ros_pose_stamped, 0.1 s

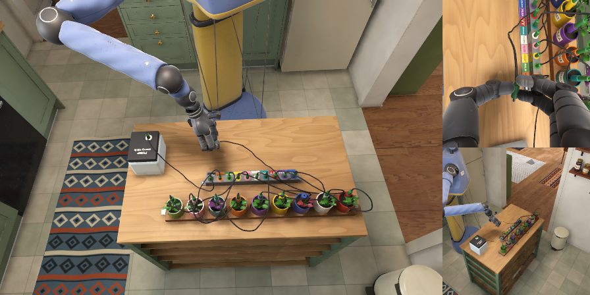R 636 -476 1042, 33 19 -92, 79 -59 16, 2, tips 0 -14 158, 15 8 159, -15 12 160. Base. Camera 1198 -737 2071, -45 23 -87, 52 85 -4
pose: {position: {x: 0.6363, y: -0.4758, z: 1.0420}, orientation: {x: -0.869, y: -0.454, z: -0.197, w: 0.009}}
gripper: {position: 0.0022}
thumb: {thumb_x: 0.0000, thumb_y: -0.0144, thumb_z: 0.1579}
index: {index_x: 0.0152, index_y: 0.0085, index_z: 0.1591}
middle: {middle_x: -0.0152, middle_y: 0.0121, middle_z: 0.1600}
base: {forward: 0.0000, left: 0.0000, turn_left: 0.000}

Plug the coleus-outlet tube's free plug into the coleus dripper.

pose: {position: {x: 0.6630, y: -0.4468, z: 1.0880}, orientation: {x: -0.840, y: -0.469, z: -0.273, w: 0.003}}
gripper: {position: 0.0000}
thumb: {thumb_x: 0.0000, thumb_y: 0.0064, thumb_z: 0.1430}
index: {index_x: 0.0152, index_y: -0.0083, index_z: 0.1485}
middle: {middle_x: -0.0152, middle_y: -0.0075, middle_z: 0.1485}
base: {forward: -0.0001, left: 0.0000, turn_left: 0.000}
